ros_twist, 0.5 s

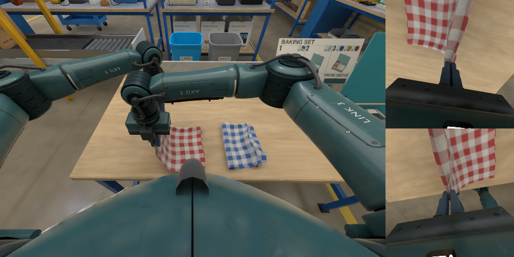R 363 122 146, 0 3 -100, 2 -100 -3, 6. L 526 125 144, -1 0 -100, -3 100 0, 2. Base. Head 0 52. Camera 105 0 544, 62 0 -78, 0 -100 0

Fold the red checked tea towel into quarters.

right_twist: {linear: {x: -0.001, y: 0.030, z: -0.028}, angular: {x: 0.00, y: 0.00, z: 0.00}}
right_gripper: {position: 0.006}
left_twist: {linear: {x: -0.003, y: 0.031, z: -0.028}, angular: {x: 0.00, y: 0.00, z: 0.00}}
left_gripper: {position: 0.000}
cmd_vel: {linear: {x: 0.000, y: 0.000}, angular: {z: 0.000}}
head: {pan: 0.00, tilt: 0.00}
